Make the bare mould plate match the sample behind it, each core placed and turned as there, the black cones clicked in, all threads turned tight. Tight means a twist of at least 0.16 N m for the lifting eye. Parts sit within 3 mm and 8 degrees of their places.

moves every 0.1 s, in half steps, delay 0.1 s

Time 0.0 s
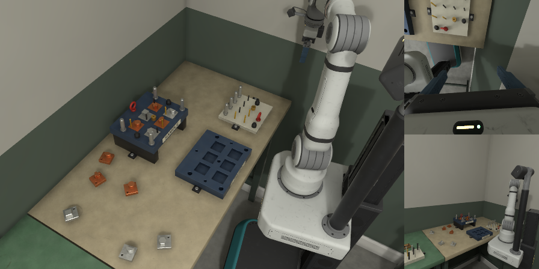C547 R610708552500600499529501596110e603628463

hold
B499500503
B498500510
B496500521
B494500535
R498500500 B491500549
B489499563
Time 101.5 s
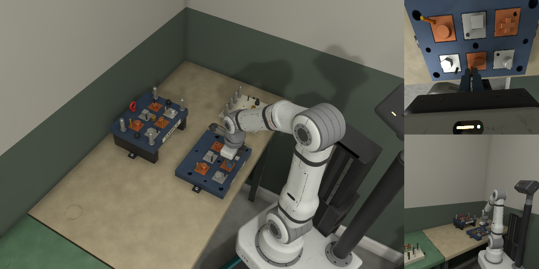C547 R539771458501600499548500588004e577652399

hold
hold
R500494500
R500484500
R500476500
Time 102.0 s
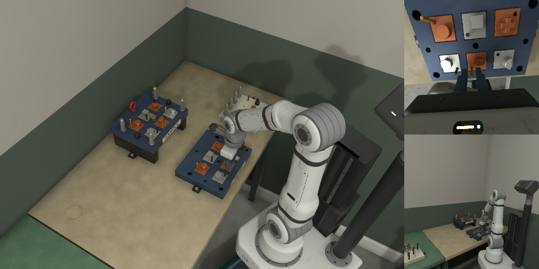C547 R539770458501600499548500588017e577652399

R500470500
R501472504
R504476511
R509484526
R513490546
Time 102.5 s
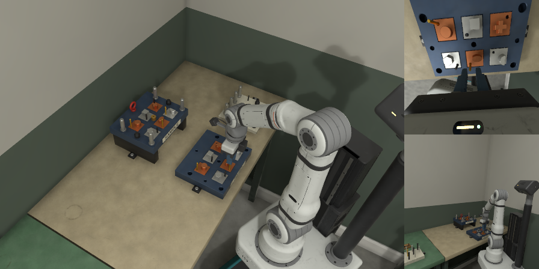C547 R540764459501600499548500588017e579652395

R521494566
R527498586
R530500597
R531502603
R531502603
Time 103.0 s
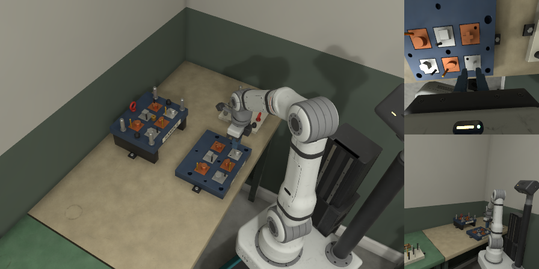C547 R546763479500600499548501588017e575653406

R533502601
R531504601
R531504601
R531506603
R531506603
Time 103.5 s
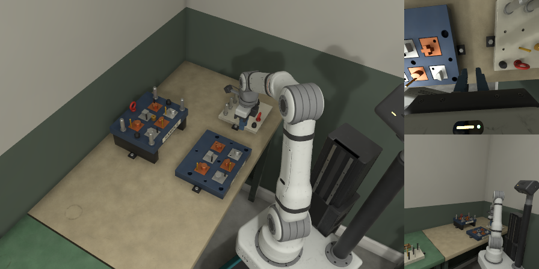C547 R554764504500600499548501588017e572657425

R531508601
R531508601
R529512592
R524514579
R516516557
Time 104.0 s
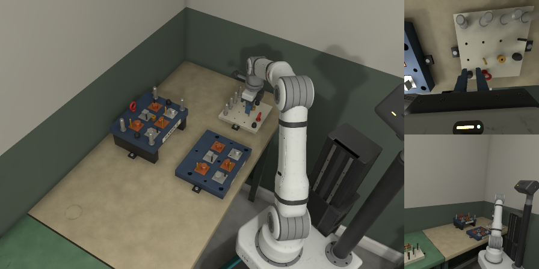C547 R562766529500600499548501588017e573667445

R510518537
R506524518
R503530507
R500532502
R500526500
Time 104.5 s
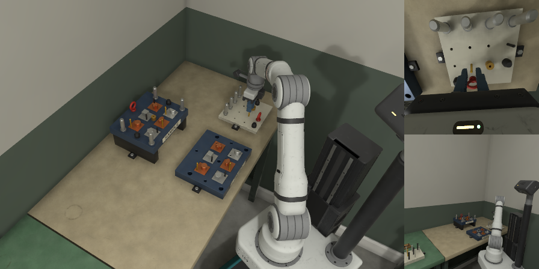C547 R564772536500600499548501588017e573672453

R500514500
hold
hold
hold
R500500500500500500482
hold
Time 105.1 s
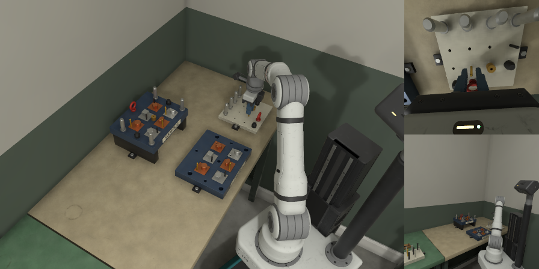C547 R564775536500600499548501588017e573673455

hold
hold
hold
hold
R500496500
R500488498
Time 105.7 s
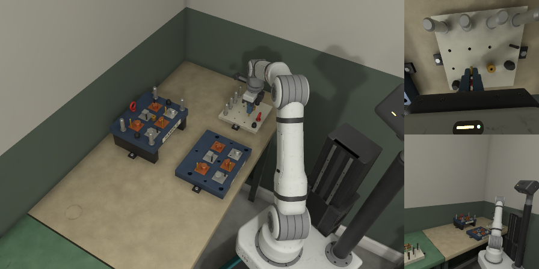C547 R564775536500600499548501588004e573673455

R500480498
R500476500
R497474495
R494474489
R488474471
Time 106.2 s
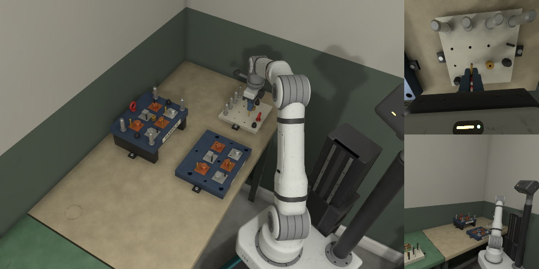C547 R564770535500600499548501588004e573672453

R483474453
R474474431
R466474409
R461476395
R460478393
